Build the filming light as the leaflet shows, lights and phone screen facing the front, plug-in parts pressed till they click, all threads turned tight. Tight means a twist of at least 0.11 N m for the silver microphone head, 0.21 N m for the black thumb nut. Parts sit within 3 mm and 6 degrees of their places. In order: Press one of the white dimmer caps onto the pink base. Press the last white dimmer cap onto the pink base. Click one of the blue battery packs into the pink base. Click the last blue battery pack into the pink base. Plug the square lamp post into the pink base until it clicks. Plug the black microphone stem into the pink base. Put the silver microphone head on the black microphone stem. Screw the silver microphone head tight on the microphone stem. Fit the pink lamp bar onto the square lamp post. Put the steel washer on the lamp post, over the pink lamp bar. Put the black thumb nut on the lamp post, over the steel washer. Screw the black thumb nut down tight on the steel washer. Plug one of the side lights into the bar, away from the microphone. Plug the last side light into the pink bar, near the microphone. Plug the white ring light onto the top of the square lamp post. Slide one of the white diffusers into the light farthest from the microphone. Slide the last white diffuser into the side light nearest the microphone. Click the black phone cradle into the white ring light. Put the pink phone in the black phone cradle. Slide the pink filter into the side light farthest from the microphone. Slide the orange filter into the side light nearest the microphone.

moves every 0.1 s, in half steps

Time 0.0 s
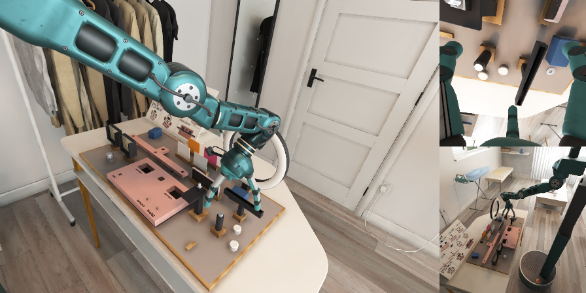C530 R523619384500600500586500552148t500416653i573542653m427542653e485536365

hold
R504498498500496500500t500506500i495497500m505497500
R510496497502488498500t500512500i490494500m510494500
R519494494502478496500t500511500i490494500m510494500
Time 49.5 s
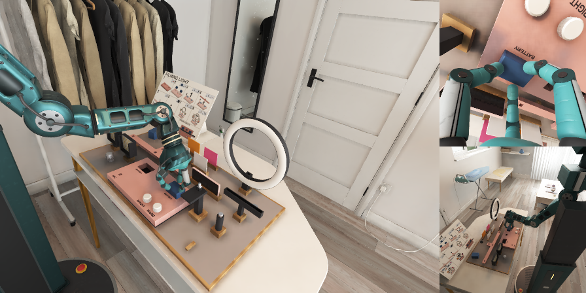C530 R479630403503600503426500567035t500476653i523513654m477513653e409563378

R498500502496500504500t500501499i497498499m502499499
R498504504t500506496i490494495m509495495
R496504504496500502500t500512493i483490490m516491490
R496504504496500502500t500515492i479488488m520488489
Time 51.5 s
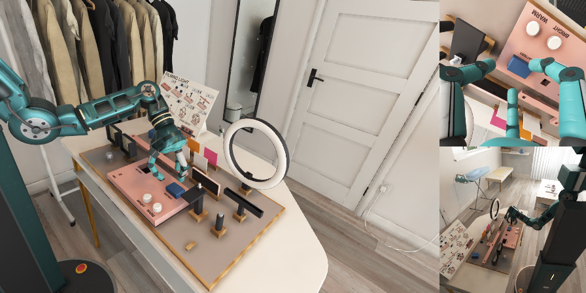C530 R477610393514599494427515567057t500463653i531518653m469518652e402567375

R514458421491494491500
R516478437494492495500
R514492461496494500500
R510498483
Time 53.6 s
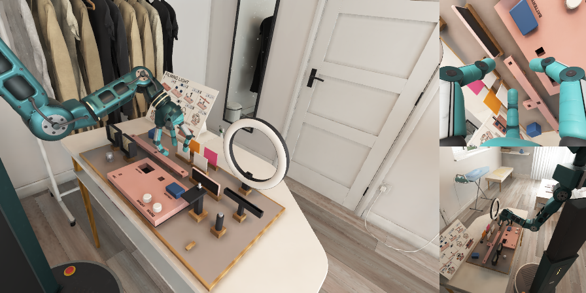C530 R473606427519598498406519527058t500462653i532518653m468518652e404569384

B512501579
B513501581
B513501582
B513501583
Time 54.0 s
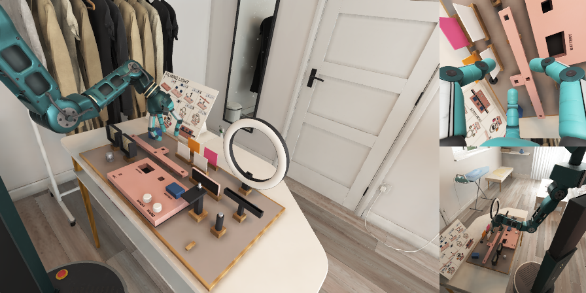C530 R460606451519598503402519503058t500462653i532518653m468518652e403569393

B513501583
B513501581
B512501579
B512501576
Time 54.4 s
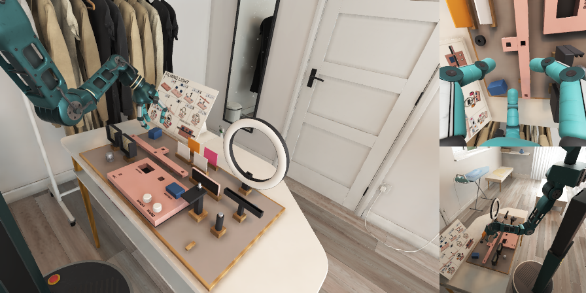C530 R440606472518598507404519479058t500462653i532518653m468518652e400569401

B511501573
B511501569
B510501564
B509501558
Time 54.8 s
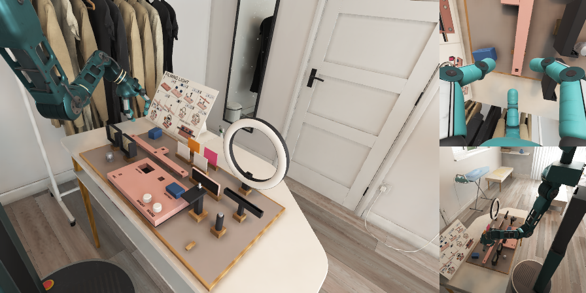C530 R420606486516598511411519459058t500462653i532518653m468518652e396569408

B508501553
B507501547
B506501540
B505501533
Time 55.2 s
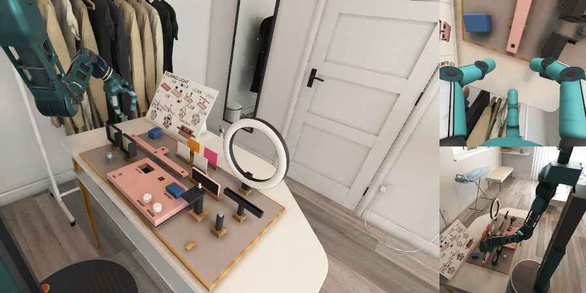C530 R405606492514598513418519446058t500462653i532518653m468518652e392569412

R502500498 B504501526
B503501518
R502500500 B502501510
hold
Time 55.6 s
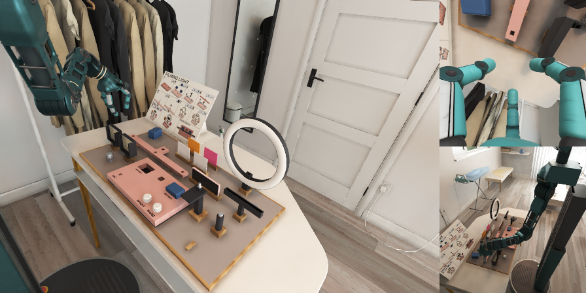C530 R399606494513598514421519442058t500462653i532518653m468518652e391569413

hold
hold
R510506505498496500500 B500500500
R523514512496490502500
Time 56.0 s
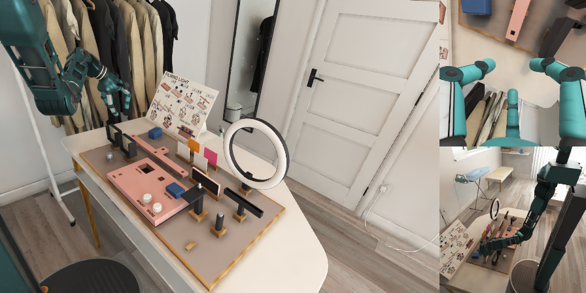C530 R400607495513598514422519441058t500462653i532518653m468518652e391569413

R542524522491482505500
R561534532487476505500
R577540538489474505500
R582544540489474507500
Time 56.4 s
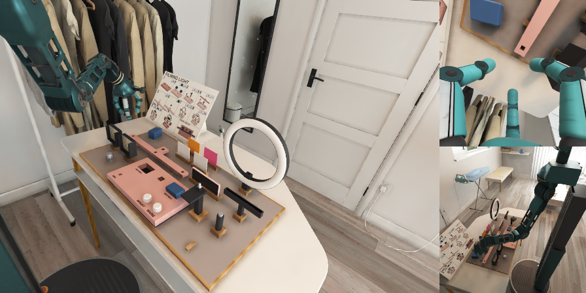C530 R412614501508599507432511427058t500462653i532518653m468518652e397567418

R587546539489472507500
R585546538491472505500
R577550534493474505500
R566550527495478506500
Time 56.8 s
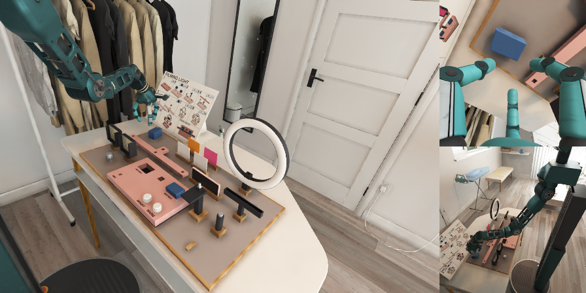C530 R430624509502600500448501415058t500462653i532518653m468518652e407560429

R547540517500484504500
R525528509502492502500
R510514503
hold
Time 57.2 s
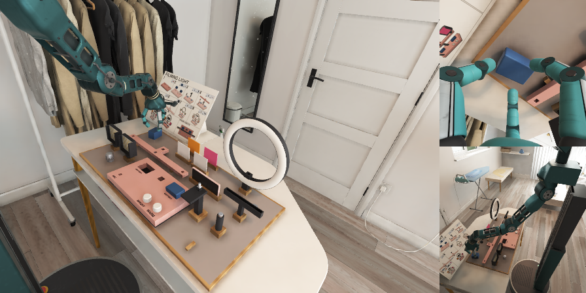C530 R436631512500600499455499411058t500462653i532518653m468518652e412556435

hold
hold
R500506500
R500512500
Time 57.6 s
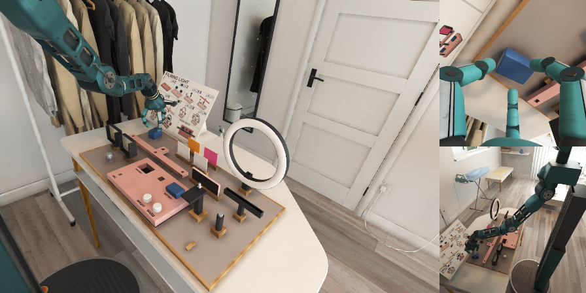C530 R436631512500600500455500411058t500462653i532518653m468518652e412556435

R498518500502498500500
R498524500t500504500i497498500m502499500
R500522498t500506500i495497500m504498500
R500514500t500506500
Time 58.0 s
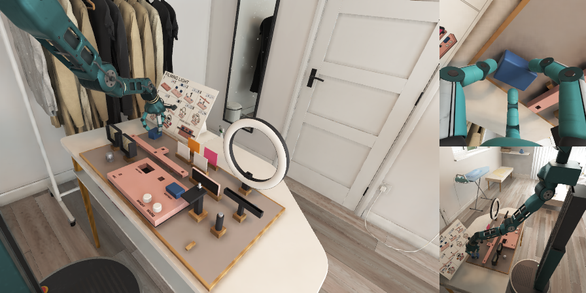C530 R436636511500600500455500410052t500466653i530517653m470518652e412555436

R500508500t500506500i495497500m504498500
R500504500t500501500i495497500m504498500
Ri499500500
Rt500504498i496498498m503498499
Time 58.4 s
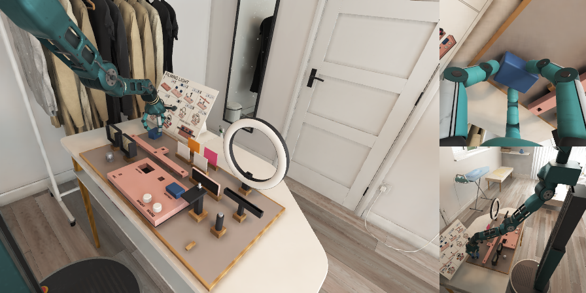C530 R436637512500600501455500411046t500468653i527515653m473516653e412554437

Rt500511496i489493495m510494496
Rt500517494i481489492m517490493
Rt500517494i480488491m519489492
hold
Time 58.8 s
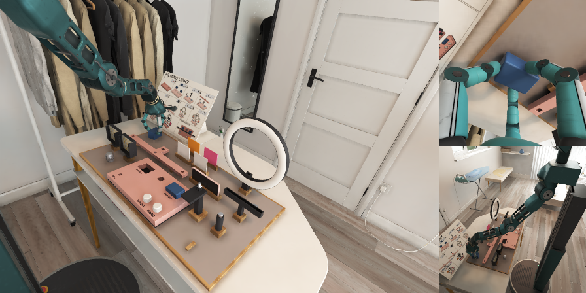C530 R436637512500600501455500411042t500471652i525515652m474515652e412554437

R500498498
R500488498
R500474498500502500500
R503462488500510502500
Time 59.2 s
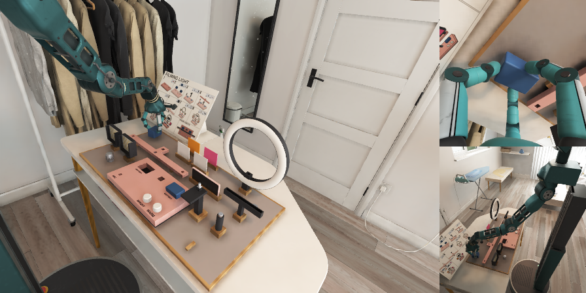C530 R436633511500600500454500411042t500471652i525515652m474515652e412556435

R509458473500522504500
R517462445500538504500
R524466424499554506500
R529474410501566506500
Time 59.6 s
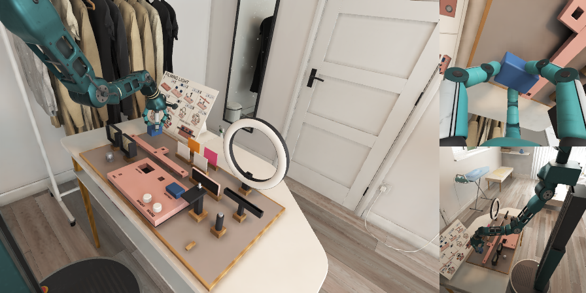C530 R440625498496600502428498431042t500471652i525515652m474515652e410563423

R531478407502570504500
R530482402500570502500
R528484400498568500500
R524488400494566497500
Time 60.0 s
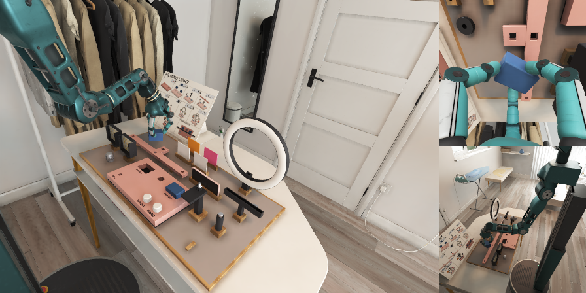C530 R446621476497600505403498476042t500471652i525515652m474515652e408570409

R518492399492564497500
R512498397494564499500
R508502396494566499500
R502506398494566499500
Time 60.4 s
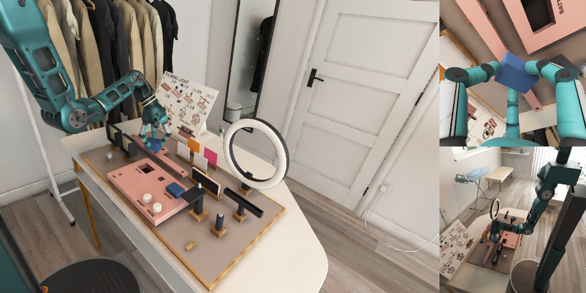C530 R449621454499600503403499525042t500471652i525515652m474515652e405573399

R496512399496566500500
R491522411496560500500
R489526427496550502500
R491522449496534502500
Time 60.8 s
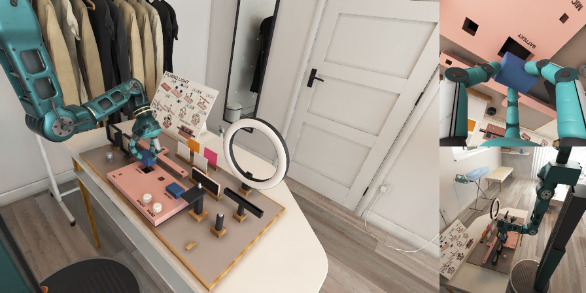C530 R447625436500600501422499562042t500471652i525515652m474515652e401574389

R495514471498520500500
R497508488
R498502496498502500500
hold
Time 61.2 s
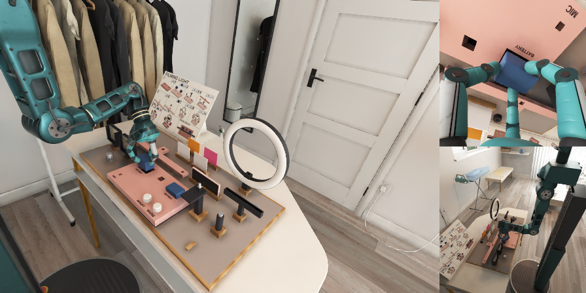C530 R446627433500600500426500567042t500471652i525515652m474515652e400574387

hold
R502500502500500502500
R504500502497500512500
R506500503494500520500
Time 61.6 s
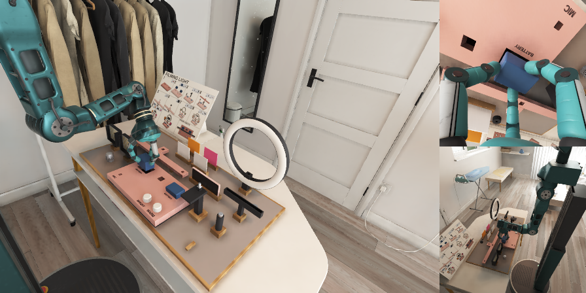C530 R446627433494600499426497567042t500471652i525515652m474515652e401574389

R504504502494500516500
R502510502497500508500
R502510500
R504506498500500502500
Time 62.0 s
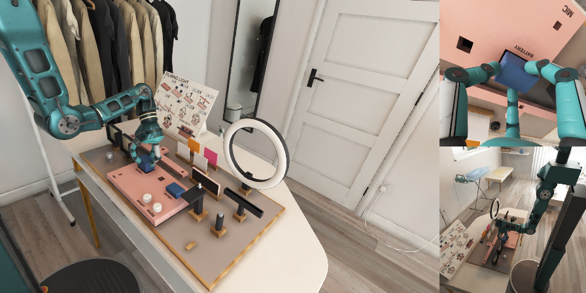C530 R447629434489599497426494567042t500471652i525515652m474515652e404574392

R506502499500500500500
R504502500500500496500
R500502500501500492500
R498502500503500488500
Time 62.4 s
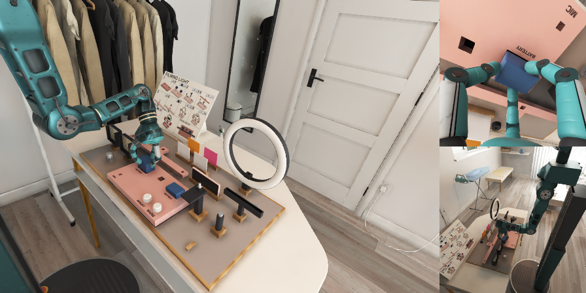C530 R447629433492600497426496567042t500472652i525515652m474515652e403574392

R498504500503500486500
R498504500503500486500
R498506500503500490500
R498508500503500494500
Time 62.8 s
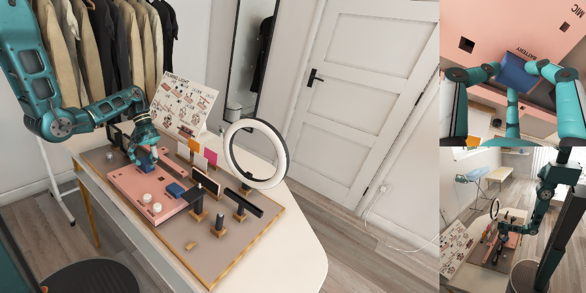C530 R446631433500600499426500567042t500472652i525515652m474515652e401574389

R498510500t500514495m519490491
R498506500
hold
hold
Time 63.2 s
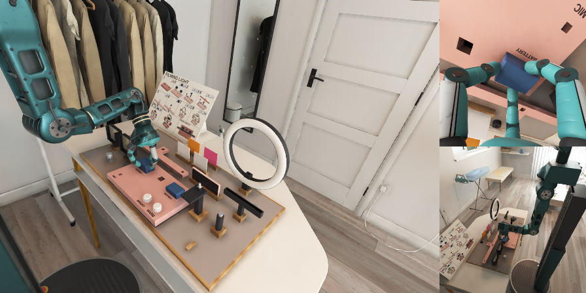C530 R446632433500600500426501567042t500471652i525515652m474515652e400574388

R500506500
R500514500
R500518502
R500522502
